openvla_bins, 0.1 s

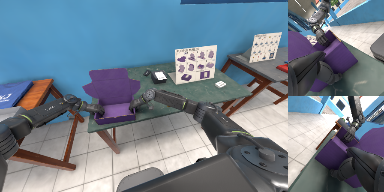R -69 110 686, -13 67 73, -99 -2 -16, 9, tips 13 28 103, 17 48 105, 4 51 104, -11 49 103, -24 57 92. L -304 136 665, 12 65 75, -97 22 -4, 9, tips 13 -28 104, 17 -50 105, 4 -51 104, -10 -52 102, -23 -53 91. Base. Camera 1375, 0 -68 -73

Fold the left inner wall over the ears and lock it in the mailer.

131 128 127 128 126 126 0 128 131 127 128 126 127 128 127 128 128 128 128 128 128 128 132 129 126 128 127 127 23 128 132 129 128 129 128 128 129 128 128 130 128 128 128 128 128 128 128
